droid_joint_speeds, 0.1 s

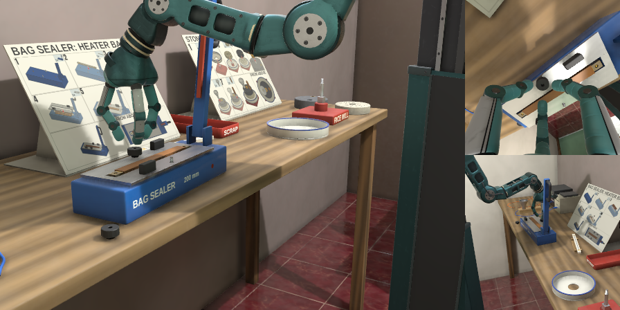R joints 43 16 90 7 -67 169, 420 -305 110, 0 0 -100, -84 55 0, 38, tips 0 -27 152, 23 13 152, -24 14 152. Torso joints 807. Base. Camera 676 640 326, -42 -87 -26, -90 44 0

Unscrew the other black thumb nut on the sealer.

[-0.03, -0.09, -0.16, -0.11, 0.36, 0.18, 0.76, 0.000, 0.033, 0.000, -0.014, -0.013, 0.000, 0.020, -0.011, 0.001, 0.000, 0.000, 0.000, 0.00]
